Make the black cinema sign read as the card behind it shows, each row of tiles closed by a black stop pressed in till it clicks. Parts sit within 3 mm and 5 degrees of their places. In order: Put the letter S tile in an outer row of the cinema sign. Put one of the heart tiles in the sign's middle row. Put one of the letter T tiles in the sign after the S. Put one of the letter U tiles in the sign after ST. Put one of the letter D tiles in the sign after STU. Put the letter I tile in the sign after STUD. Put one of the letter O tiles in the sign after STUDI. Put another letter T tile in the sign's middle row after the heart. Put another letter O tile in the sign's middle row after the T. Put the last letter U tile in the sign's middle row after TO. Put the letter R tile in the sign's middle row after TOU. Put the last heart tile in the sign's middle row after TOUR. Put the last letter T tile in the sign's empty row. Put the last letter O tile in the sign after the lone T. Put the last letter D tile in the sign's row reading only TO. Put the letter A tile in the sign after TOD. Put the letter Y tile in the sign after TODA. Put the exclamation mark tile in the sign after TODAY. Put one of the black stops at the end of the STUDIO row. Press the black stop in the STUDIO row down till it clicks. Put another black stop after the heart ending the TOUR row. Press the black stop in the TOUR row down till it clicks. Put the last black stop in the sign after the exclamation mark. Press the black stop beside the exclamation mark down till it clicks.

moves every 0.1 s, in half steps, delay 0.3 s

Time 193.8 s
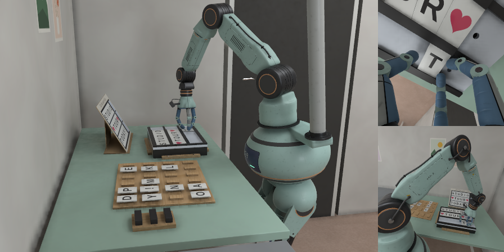C515 R498620690503599487482513597042t500451646i516509646m484509647e530490654

R506468425
R508480402502502499500
R508492390504502500500
R507498389
R508500390
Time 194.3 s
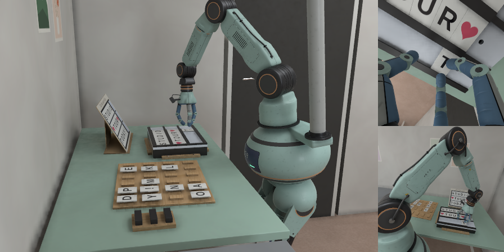C515 R499613682503599487482513598042t500451646i516509646m484509647e533483647

R509500389500502500500
R509500389501502502500
R508500390501500502500
R509500392500500500500
R509500392500500500500
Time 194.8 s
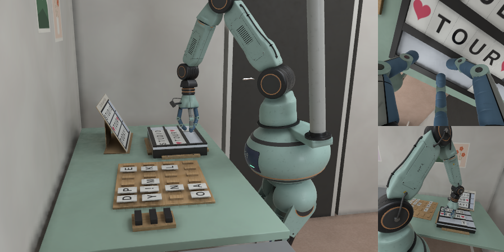C515 R501612652502600491483510598042t500451646i516509646m484509647e535474630

R508500390500500500500
R508500390501502502500
R508500390501502502500
R508500390
R507500389500500500500
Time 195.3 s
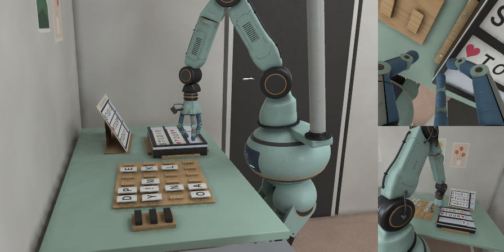C515 R503612619502600493484507598042t500451646i516509646m484509647e539470612

R507498389
R507498389500502500500
R507500389500502500500
R507500389500500500500
R507500389500500500500
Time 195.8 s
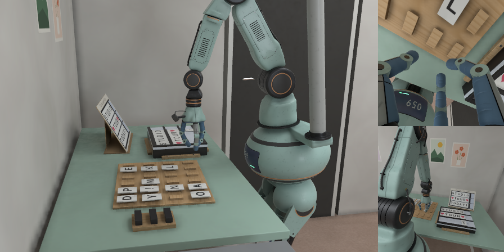C515 R505612590501600496484504599042t500451646i516509646m484509647e540469598

R507500389502502499500
R507500389
R507500389500500500500
R507504389501500502500
R506512391503502501500
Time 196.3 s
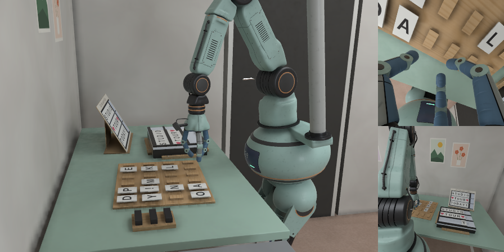C515 R508612560501600498486502599042t500451646i516509646m484509647e541472584

R505536411
R502558437
R502560466
R500546488
R500526500
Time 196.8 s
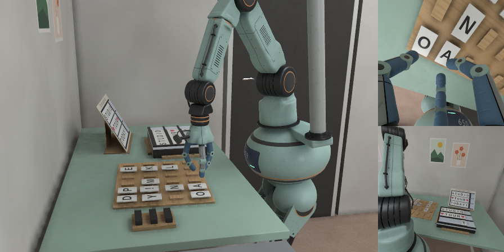C515 R509615535500600501486499599042t500451646i516509646m484509647e539478570

hold
hold
hold
R499512498
R499524498499500503500
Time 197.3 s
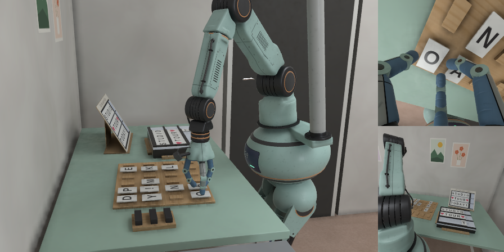C515 R510626530500600500486500599042t500451646i516509646m484509647e535486564

R499524498
R500520500
R500512500
hold
hold
